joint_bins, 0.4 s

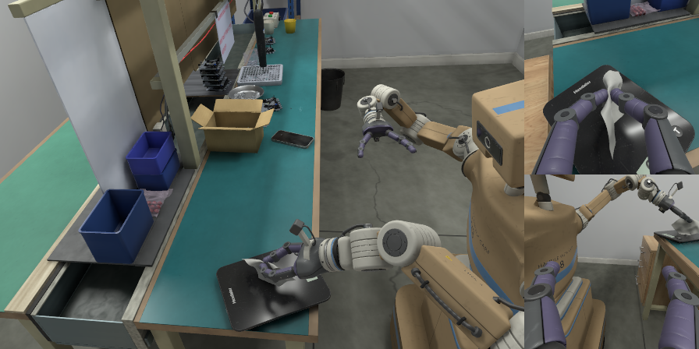R joints 53 62 8 112 -71 63 161, 344 -241 820, -12 99 -7, 99 11 -4, 126, tips 0 -74 146, 0 74 147. L joints 151 37 -108 101 -52 -9 -130, 639 193 833, 82 -25 -52, -29 -96 1, 0, tips 0 6 147, 0 -10 147. Torso joints 100. Camera 533 690 1453, 15 -78 -61, -99 -13 -9

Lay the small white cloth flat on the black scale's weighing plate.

129 128 128 128 128 128 129 255 128 128 128 128 128 128 115 158 115 141 160 109 101 0 128 128 128 128 128 128 127
